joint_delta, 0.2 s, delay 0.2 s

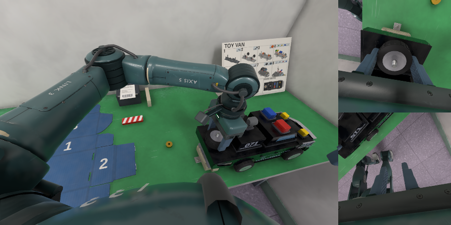R joints 114 72 -87 133 -67 103 62, 301 -264 276, 1 0 -100, 3 -100 0, 31. L joints 89 6 -90 94 -91 90 26, 388 -58 141, 0 0 -100, 88 47 0, 65. Torso joints 383. Base. Head 16 46. Camera 107 22 512, 67 19 -72, 27 -96 0

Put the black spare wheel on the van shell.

L499500499501499499501515 E499500
